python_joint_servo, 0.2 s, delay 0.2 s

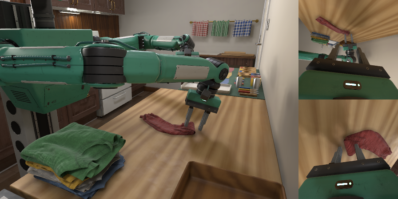R joints 93 -6 -101 54 -72 94 -49, 623 106 27, -24 -8 -97, -92 -29 26, 41. L joints 125 84 -123 111 -43 54 -57, 527 343 168, 28 -76 -58, 94 35 0, 57. Torso joints 502. Base. Camera 773 -576 352, -41 85 -32, 90 43 -1
right.servo_j([1.614, -0.112, -1.757, 0.937, -1.252, 1.633, -0.850])
right.gripper.move(0.041)
left.servo_j([2.180, 1.467, -2.140, 1.945, -0.747, 0.944, -1.002])
left.gripper.move(0.057)
torso.move(0.502)
base.move(0.000, 0.000, 0.000)

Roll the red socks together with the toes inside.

right.servo_j([1.599, -0.118, -1.761, 0.920, -1.248, 1.642, -0.861])
right.gripper.move(0.036)
